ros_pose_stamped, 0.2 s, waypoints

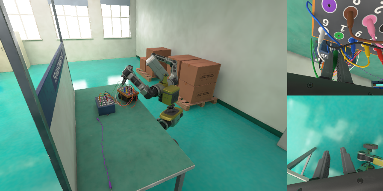R 450 -338 262, 5 -20 -98, -97 -26 0, 24. L 463 218 204, 0 57 -82, -100 0 0, 10. Base. Camera -777 1205 858, 60 -66 -46, -73 -68 2
right_pose: {position: {x: 0.4503, y: -0.3375, z: 0.2618}, orientation: {x: 0.789, y: -0.605, z: 0.083, w: 0.065}}
right_gripper: {position: 0.0244}
left_pose: {position: {x: 0.4633, y: 0.2179, z: 0.2042}, orientation: {x: -0.674, y: 0.675, z: 0.210, w: 0.213}}
left_gripper: {position: 0.0104}
base: {forward: 0.0000, left: 0.0000, turn_left: 0.000}

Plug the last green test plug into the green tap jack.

right_pose: {position: {x: 0.4502, y: -0.3376, z: 0.2618}, orientation: {x: 0.789, y: -0.605, z: 0.083, w: 0.064}}
left_pose: {position: {x: 0.4631, y: 0.2174, z: 0.2008}, orientation: {x: -0.675, y: 0.675, z: 0.211, w: 0.213}}
left_gripper: {position: 0.0004}
